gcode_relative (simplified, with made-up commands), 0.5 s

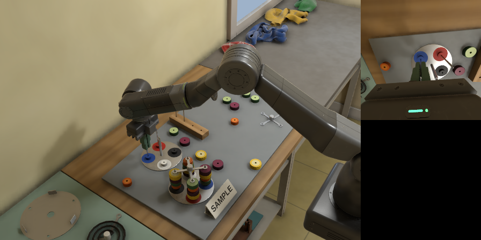R 731 191 78, 1 -1 -100, 0 -100 1, 3. Base. Camera -3 862 983, 50 -59 -63, -79 -60 -6

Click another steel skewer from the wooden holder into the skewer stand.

G91 G1 X0.2 Y-0.1 Z-11.1 A0.0 B0.0 C0.0 S0.0
